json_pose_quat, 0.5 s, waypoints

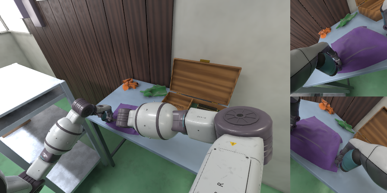R 661 157 871, 1 -6 -100, 99 17 0, 0, tips 20 53 152, 30 62 154, 5 59 153. L 623 387 870, 1 -1 -100, -98 -21 -1, 0, tips 24 -53 151, 32 -69 154, 6 -63 152. Base. Camera 239 -205 1554, 65 45 -61, 52 -85 -8
{"right": {"position": [0.661, 0.157, 0.871], "rotation": [0.024, 0.646, 0.763, -0.017], "gripper": 0.000, "thumb": [0.020, 0.053, 0.152], "index": [0.030, 0.062, 0.154], "middle": [0.005, 0.059, 0.153]}, "left": {"position": [0.623, 0.387, 0.870], "rotation": [0.002, -0.777, 0.630, -0.008], "gripper": 0.000, "thumb": [0.024, -0.053, 0.151], "index": [0.032, -0.069, 0.154], "middle": [0.006, -0.063, 0.152]}, "base": [0.000, 0.000, 0.000]}

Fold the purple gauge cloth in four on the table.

{"right": {"position": [0.655, 0.142, 0.869], "rotation": [0.024, 0.646, 0.763, -0.020], "thumb": [0.026, 0.084, 0.137], "index": [0.028, 0.040, 0.144], "middle": [0.007, 0.050, 0.148]}, "left": {"position": [0.623, 0.387, 0.867], "rotation": [-0.002, -0.774, 0.633, -0.003], "thumb": [0.026, -0.081, 0.138], "index": [0.029, -0.048, 0.145], "middle": [0.006, -0.057, 0.149]}}
